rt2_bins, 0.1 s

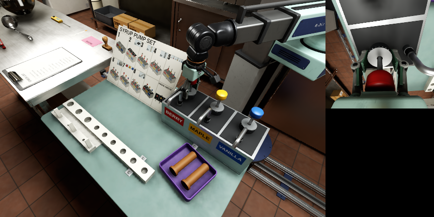R -69 -620 151, 0 0 -100, 25 -97 0, 51. Base. Camera 323 -987 634, -57 35 -75, 50 86 2

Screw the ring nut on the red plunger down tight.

0 128 128 128 128 128 82 149 128 128 128
